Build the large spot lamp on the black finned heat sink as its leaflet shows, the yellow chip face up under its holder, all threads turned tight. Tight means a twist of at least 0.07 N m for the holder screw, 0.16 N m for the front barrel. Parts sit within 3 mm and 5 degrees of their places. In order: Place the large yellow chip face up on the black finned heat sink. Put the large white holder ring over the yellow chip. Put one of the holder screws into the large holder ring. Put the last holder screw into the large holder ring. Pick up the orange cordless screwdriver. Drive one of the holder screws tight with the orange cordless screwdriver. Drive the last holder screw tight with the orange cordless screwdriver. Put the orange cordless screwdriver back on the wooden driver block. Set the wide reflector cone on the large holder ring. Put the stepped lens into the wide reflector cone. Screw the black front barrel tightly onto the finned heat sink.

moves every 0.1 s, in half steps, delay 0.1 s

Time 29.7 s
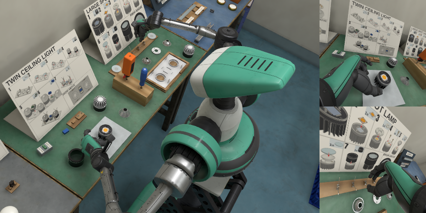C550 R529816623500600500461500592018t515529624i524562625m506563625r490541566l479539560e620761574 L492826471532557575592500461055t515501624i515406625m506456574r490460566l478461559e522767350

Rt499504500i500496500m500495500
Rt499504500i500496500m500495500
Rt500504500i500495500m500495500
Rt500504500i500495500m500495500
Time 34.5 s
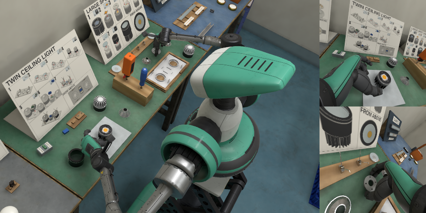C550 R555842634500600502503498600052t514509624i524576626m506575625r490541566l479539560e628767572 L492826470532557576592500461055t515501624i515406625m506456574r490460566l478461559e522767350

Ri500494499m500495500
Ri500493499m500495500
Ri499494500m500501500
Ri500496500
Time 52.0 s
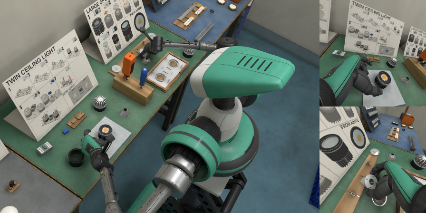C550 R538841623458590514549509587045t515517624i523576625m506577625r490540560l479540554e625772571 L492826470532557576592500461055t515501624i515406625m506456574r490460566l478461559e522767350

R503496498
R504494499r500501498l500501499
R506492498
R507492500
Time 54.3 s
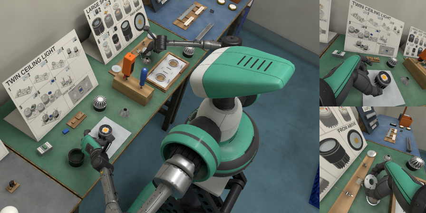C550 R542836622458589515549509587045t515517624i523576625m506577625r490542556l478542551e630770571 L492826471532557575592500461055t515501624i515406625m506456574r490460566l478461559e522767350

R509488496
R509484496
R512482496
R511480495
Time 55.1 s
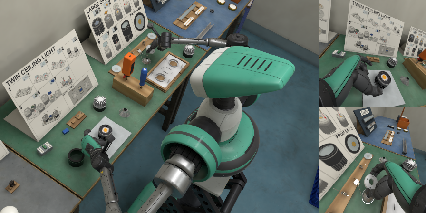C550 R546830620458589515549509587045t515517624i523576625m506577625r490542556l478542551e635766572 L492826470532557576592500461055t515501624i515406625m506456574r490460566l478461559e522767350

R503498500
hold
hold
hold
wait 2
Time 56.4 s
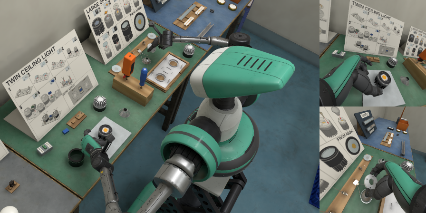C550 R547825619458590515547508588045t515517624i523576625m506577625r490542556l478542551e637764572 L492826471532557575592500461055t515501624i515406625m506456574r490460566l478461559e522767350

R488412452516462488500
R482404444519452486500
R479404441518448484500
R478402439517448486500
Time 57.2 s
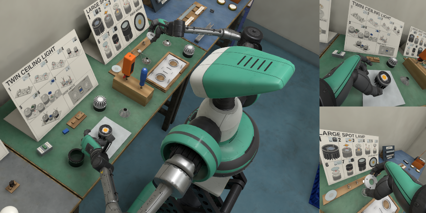C550 R540788598466593512486483598045t515517624i524576626m506577625r490543556l478542551e646753571 L492826470532557576592500461055t515501624i515406625m506456574r490460566l478461559e522767350

R475414434513446488500e495482504
R472434424513446488500
R468456412513446488500
R465480400513444488500
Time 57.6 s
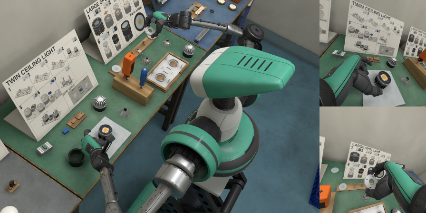C550 R535771584471595510450476583045t515517624i524576626m506577625r490543556l478542551e644750571 L492826471532557576592500461055t515501624i515406625m506456574r490460566l478461559e522767350

R461492395512444489500
R460498393512444489500
R460498390510446490500
R460498390509446489500
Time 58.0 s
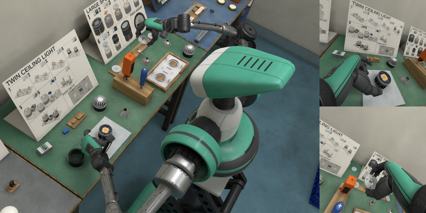C550 R527768563477597509420476555045t515517624i524576626m506577625r490543556l478542551e636752573 L492826471532557576592500461055t515501624i515406625m506456574r490460566l478461559e522767350

R460498390507444490500e430504506
R460500390507444490500
R462500392507444490500
R463504394507444490500
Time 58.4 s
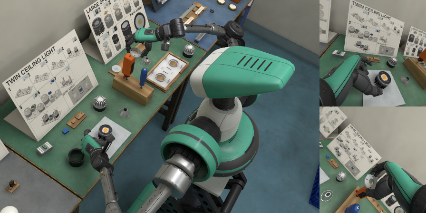C550 R519768540481598507404481518045t515517624i524576626m506577625r490543556l478542551e621754575 L492826471532557575592500461055t515501624i515406625m506456574r490460566l478461559e522767350

R462510399506444491500
R465530407504444492500
R469552416504444492500
R475574427503444490500
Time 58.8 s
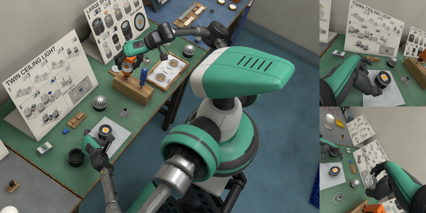C550 R511771519487599505403488478045t515517624i524576626m506577625r490543556l478542551e603756572 L492826470532557575592500461055t515501624i515406625m506456574r490460566l478461559e522767350

R476590436501444492500e460534479
R477596440501444492500
R478596442500444493500
R478596439500444493500
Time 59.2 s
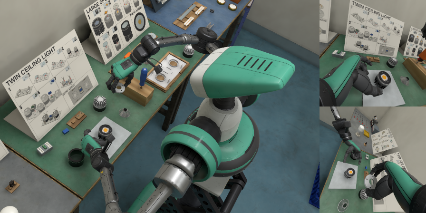C550 R506788505492600503419496441045t515517624i524576626m506577625r490543556l478542551e594763567 L492826471532557575592500461055t515501624i515406625m506456574r490460566l478461559e522767350

R477596440500444493500
R477596440501444494500
R478594442499448496500
R482584451498456497500
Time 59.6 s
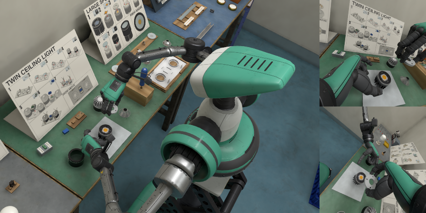C550 R501808493497600501448500414045t515517624i524576626m506577625r490543556l478542551e582772559 L492826471532557575592500461055t515501624i515406625m506456574r490460566l478461559e522767350

R487572465498466497500
R493552480499480498500
R497532492
R500514500
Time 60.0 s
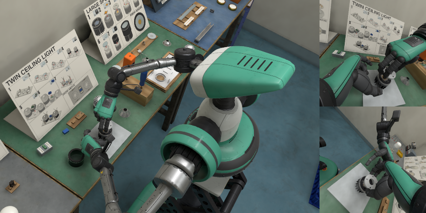C550 R498823485501600500472500404045t515517624i524576626m506577625r490543556l478542551e575778549 L492826470532557575592500461055t515501624i515406625m506456574r490460566l478461559e522767350

R500504500501500502500
hold
hold
hold
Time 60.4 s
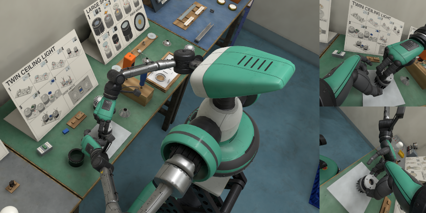C550 R498825485500600500472500404045t515517624i524576626m506577625r490543556l478542551e575779549 L492826470532557575592500461055t515501624i515406625m506456574r490460566l478461559e522767350

hold
hold
L506500501500494500500
L510502500498488501500
L516504498498478501500
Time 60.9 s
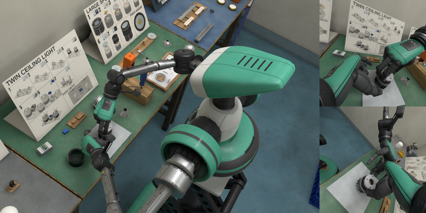C550 R498825485500600500472500404045t515517624i524576626m506577625r490543556l478542551e575779549 L492826471530557576593500463055t515501624i515406625m506456574r490460566l478461559e523767350

L520502498501470502500
L524504495504462502500
L525504494504458502500
L525506494508458501500
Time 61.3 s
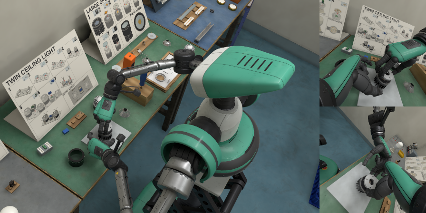C550 R498825485500600500472500404045t515517624i524576626m506577625r490543556l478542551e575779549 L495827470512557581599501485055t515501624i515406625m506456574r490460566l478461559e533777347

L526506496510458500500e607586519
Re498494504 L525508497512462499500e608574526
L523506498514466499500e602560532
L516504498512474499500e584542528
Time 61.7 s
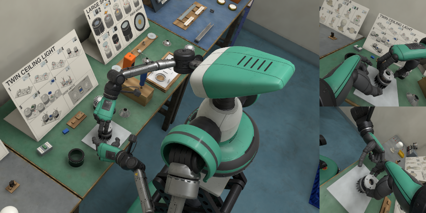C550 R498825485500600500472500404045t515517624i524576626m506577625r490543556l478542551e575779549 L500828469489551585599501513055t515501624i515406625m506456574r490460566l478461559e554794350

L510504497507482500500e558526522
hold
L503502500503498500500
hold
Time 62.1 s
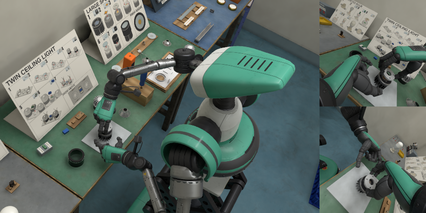C550 R498825485500600500472500404045t515517624i524576626m506577625r490543556l478542551e575778549 L501828468479547586597500523055t515501624i515406625m506456574r490460566l478461559e566800354

hold
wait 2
Rt500511498i499495499m501494498
hold
hold
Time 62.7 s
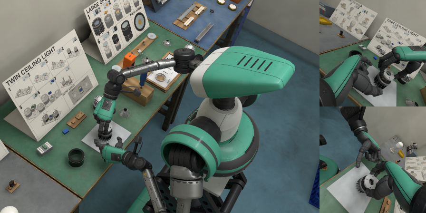C550 R498825485500600500472500404045t515517624i524576626m506577625r490543556l478542551e575778549 L501828469479547586597500523055t515501624i515406625m506456574r490460566l478461559e567800355

R501506502499500498500
R501512502496500498500
R500514500496500498500
R498510501
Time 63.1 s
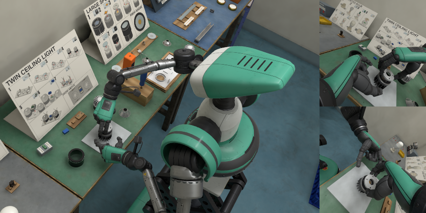C550 R498826485501600499472499404045t515516624i524575625m507576625r490543556l478542551e575779549 L501828469479547586597500523055t515501624i515406625m506456574r490460566l478461559e567800355

R500506500499500498500
hold
hold
R500500500
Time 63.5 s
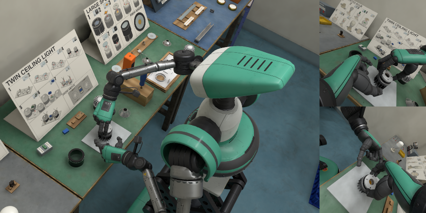C550 R498828485502600498472498404045t515516624i524575625m507576625r490543556l478542551e575780549 L501828469479547586597500523055t515501624i515406625m506456574r490460566l478461559e567800355

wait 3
R500502500500502500500
R500504500500504500500
R500508500
R500506500
R500504500
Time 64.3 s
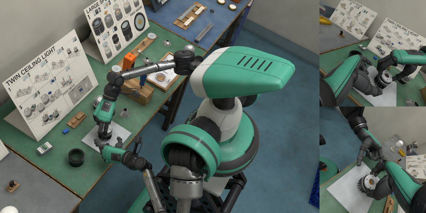C550 R498829485502600498470498404045t515516624i524575625m507576625r490543556l478542551e575780549 L501828469479547586597500523055t515501624i515406625m506456574r490460566l478461559e567800355

hold
R500502500
hold
hold
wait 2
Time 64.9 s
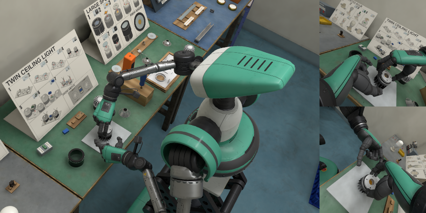C550 R498829485501600498470498405045t515516624i524575625m507576624r490543556l478542551e575780548 L501828469479547586597500523055t515501624i515406625m506456574r490460566l478461559e567800355

Rt501506500i500498500m500498500
Rt500501500i500500501m500499500
Rt500499500i500501500m500501500
Rt500499500i500502500m500502500
Rt500498500i500502499m500503500
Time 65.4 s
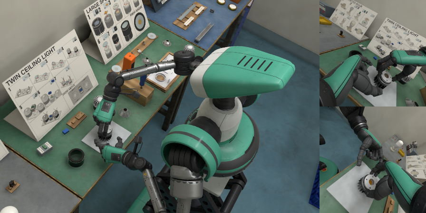C550 R498829485501600498470498405047t515514624i524576626m507577624r490543556l478542551e575780548 L501828469479547586597500523055t515501624i515406625m506456574r490460566l478461559e567800355

Rt500497500i500503500m500503500
Rt500495500i500506500m500505501r500499504l500499503
Rt500497500i500505500m500503501
Rt500499500r500498507l501498506
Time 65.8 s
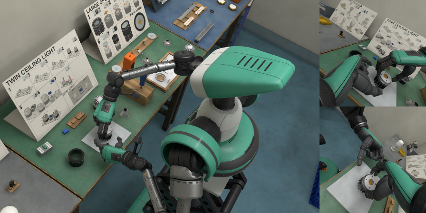C550 R498830485502600498470498405056t515511624i524581626m507582625r490542558l478541552e575781548 L501828469479547586597500523055t515501624i515406625m506456574r490460566l478461559e567800355

hold
Rr500501503l500500503
Rr500500502l500500502
Rr500500502
Rr500499502
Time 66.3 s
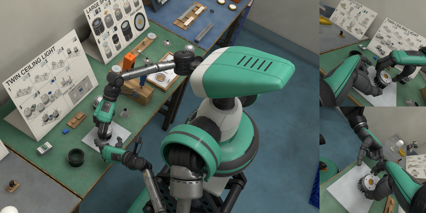C550 R498830485502600498470498405057t515510624i524583625m507582625r490541564l478540558e575780548 L501828469479547586597500523055t515501624i515406625m506456574r490460566l478461559e567800355

Rl501500501
R500490500r500499501
R500472500
R500456500
R500450500
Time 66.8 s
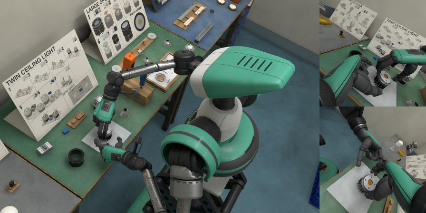C550 R498827485502600498470498405057t515510624i524583625m507582625r490540566l479539559e575780549 L501828469479547586597500523055t515501624i515406625m506456574r490460566l478461559e567800355

R501460502
R500480500
hold
R500500500
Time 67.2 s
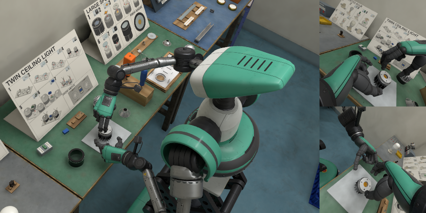C550 R498820485501600498470498405057t515510624i524583625m507582625r490540566l479539559e575777550 L501828469479547586597500523055t515501624i515406625m506456574r490460566l478461559e567800355

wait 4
Ri500501500
Rt500495501i498507501m499489496
Rt500487501i495515501m498470480
Rt500481499i494518499m499465462
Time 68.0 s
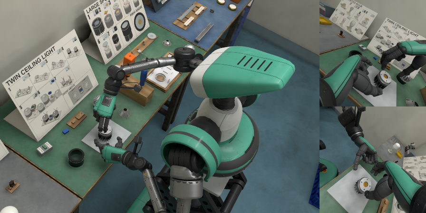C550 R498820485502600498470498405058t515509625i523585626m506580625r490540566l479539559e575777550 L501828469479547586597500523055t515501624i515406625m506456574r490460566l478461559e567800355

Rt501483498i494514497m501475460
Rt500490498
Rm501497489
Rm500500494
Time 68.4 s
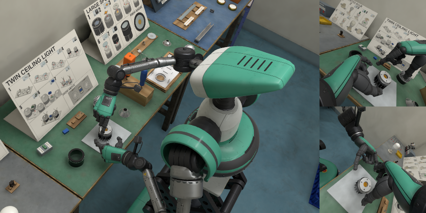C550 R498820485502600498470498405070t515489623i516605624m506543581r490540566l479539559e575777550 L501828469479547586597500523055t515501624i515406625m506456574r490460566l478461559e567800355

hold
R495500504500504500500t500510501i499495501m500501497 L498498501497502500500
R487502509500512500500t500515502i499489502 L496498501496508501500
R474508519500524500500t500514499i499489501 L490496503493516500500
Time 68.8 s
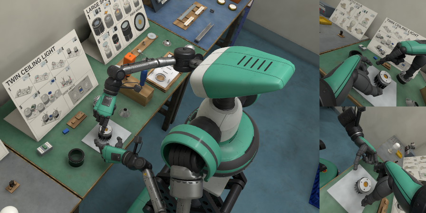C550 R498820485502600498470498405069t515490624i515604624m506543575r490540566l479539559e575777550 L501828469480547586597500523055t515501624i515406625m506456574r490460566l478461559e566800354

R460514526501538502500t500511493i500488495 L482496503488526501500
R447516536501550502500t500511486i500489491e502494506 L476494505486534501500
R440518541501556502500t501511485i501488485 L475494506487538499500
R437520543501560502500t501510489i501489487 L475494506490540500500
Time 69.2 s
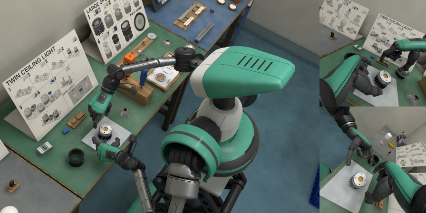C550 R491822490501600498447499415041t515509618i515586621m506544574r490540566l479539559e575777550 L499828469494553584600502506055t515501624i515406625m506456574r490460566l478461559e551793350

R436520541501560502500t502512495i502490492 L475494506493542500500
R436518541501560502500t501512498i501490497 L475494503494542499500
R437518543501560502500t501511499i501490499 L475494503498540497500
R442522539501554502500i501495500 L480494502499532498500
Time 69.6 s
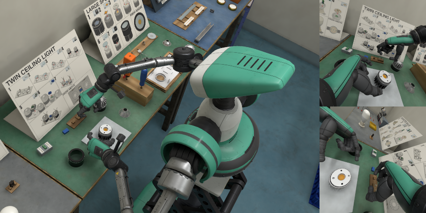C550 R478826499500600499417499444020t517523607i517572608m506544574r490540566l479539559e573776549 L494827470518558580597501477055t515501624i515406625m506456574r490460566l478461559e531777348

R450528533501546502500i501495500 L483496500502522499500
R464530521501534502500t500497500i500496500 L492498499502514499500
R481526511501520502500t500498500
R492518506t500501500
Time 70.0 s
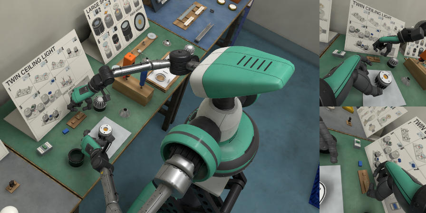C550 R468832506499600499404499474010t517530606i518565608m506544574r490540566l479539559e570777544 L491826471532557576592500461055t515501624i515406625m506456574r490460566l478461559e522768350

R498508501501502502500t500500499i500498499
R500502500501502502500t500503498i501495498m500500497r500501498l500500498
Rt500501500i500499500m499500500r500501500l500500501 L500498500
Rt500503500i500498500m500500499r500500499l500500499
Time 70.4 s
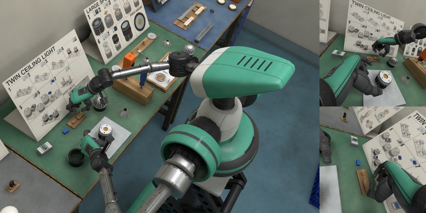C550 R467834507499600499403498478008t517529606i518562607m506544573r490540566l479539559e569778543 L492826471533557575592500460055t515501624i515406625m506456574r490460566l478461559e522767350

Rt500500501i499503501m500500502r500500501l500500501
hold
Rr500500501
R500500500
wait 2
R500510497
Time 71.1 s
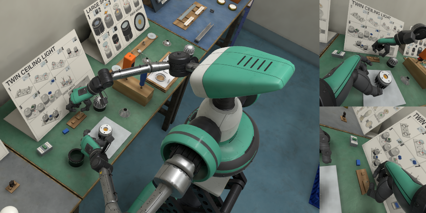C550 R466834507498600500403498478008t517531606i518563608m506544574r490540566l478539559e570778543 L491826470533557575592500460055t515501624i515406625m506456574r490460566l478461559e522767350

R500522497e498502497
R499532496
R498534497
R500532497
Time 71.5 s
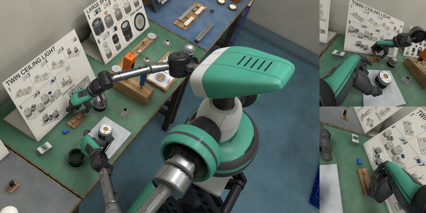C550 R466838506498600500403498478008t517531606i518563608m506544574r490540566l479539559e569779542 L491826470533557575592500460055t515501624i515406625m506456574r490460566l478461559e522767350

R502522499
R500512500
R500508500
hold
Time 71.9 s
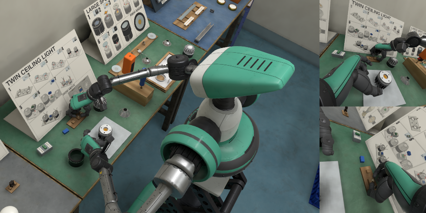C550 R466843506498600500403498478008t517531606i518563608m506544574r490540566l479539559e569781541 L491826470533557575592500460055t515501624i515406625m506456574r490460566l478461559e522767350

hold
hold
R500500500
R500498500i500499500
hold
Rt501500501
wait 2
Rt500505500i501495500
hold
